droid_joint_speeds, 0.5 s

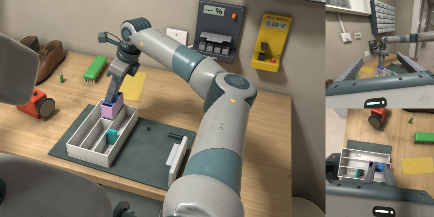R joints 84 9 -80 71 -90 78 -24, 698 92 135, 2 34 -94, 100 -10 -1, 29. L joints 13 40 32 135 -82 71 -11, 498 302 363, 64 -76 -7, -76 -64 3, 128. Torso joints 774. Base. Camera -114 -241 806, 75 15 -64, 23 -97 5

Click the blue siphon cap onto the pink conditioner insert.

[-0.03, 0.00, -0.02, 0.00, -0.02, -0.03, -0.01, 1.00, 0.00, 0.00, 0.00, 0.00, 0.00, 0.00, 0.00, 0.00, 0.000, 0.000, 0.000, 0.000]
